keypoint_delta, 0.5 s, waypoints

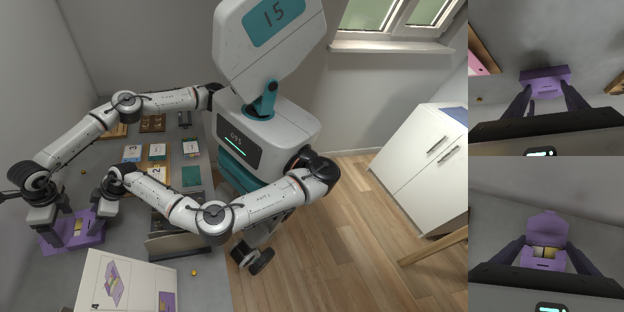R -495 697 303, -16 99 -4, -28 0 96, 106. L -411 700 329, -56 82 -16, 28 0 -96, 76. Base. Camera 1569, 6 72 69, 100 -9 0

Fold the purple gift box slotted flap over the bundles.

R497530499499499500498499500 L498505499502501501502501501 B500500500
